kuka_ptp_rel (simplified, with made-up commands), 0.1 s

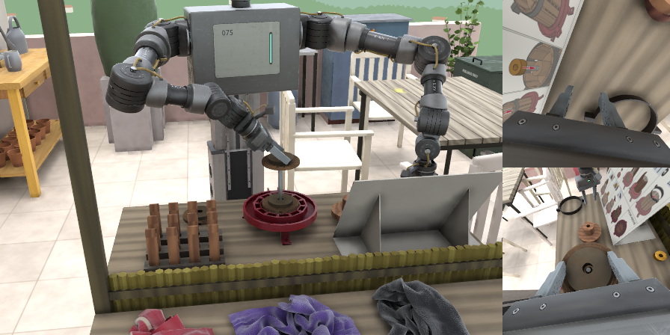R joints 82 22 -110 128 -25 -27 -93, 361 50 241, 6 73 -68, 100 -7 0, 76. L joints 79 56 -122 87 -48 -4 -142, 455 480 50, 0 0 -100, -99 -12 0, 48. Torso joints 869. Base. Camera 1662 -349 802, -89 21 -41, 23 97 -2

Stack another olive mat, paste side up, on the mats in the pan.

R: PTP_REL {A1 -2.15, A2 -0.03, A3 -1.39, A4 -2.01, A5 2.36, A6 0.13, A7 -3.42}
R: GRIP(71.6)
L: PTP_REL {A1 0.18, A2 0.10, A3 0.01, A4 0.23, A5 -0.17, A6 -0.05, A7 0.08}
SET_torso({t1 -1.2})
